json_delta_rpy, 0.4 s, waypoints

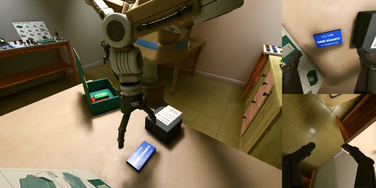R 271 -219 131, 16 -7 -98, 39 92 0, 64, tips 0 -40 146, 0 40 147. L 288 511 121, -8 16 -98, -94 -35 2, 126, tips 0 74 146, 0 -74 147. Base. Camera 400 791 465, -32 -77 -54, -93 38 2

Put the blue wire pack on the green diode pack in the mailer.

{"right": {"position": {"x": -0.1, "y": 0.1, "z": 0.0}, "thumb": {"thumb_x": 0.0, "thumb_y": -0.4, "thumb_z": 0.0}, "index": {"index_x": 0.0, "index_y": 0.3, "index_z": 0.0}}, "left": {"position": {"x": -1.5, "y": 11.4, "z": -34.5}, "rotation": {"roll": -0.2, "pitch": -1.2, "yaw": 8.3}, "thumb": {"thumb_x": 0.0, "thumb_y": 0.6, "thumb_z": 0.6}, "index": {"index_x": 0.0, "index_y": 0.1, "index_z": 0.1}}}
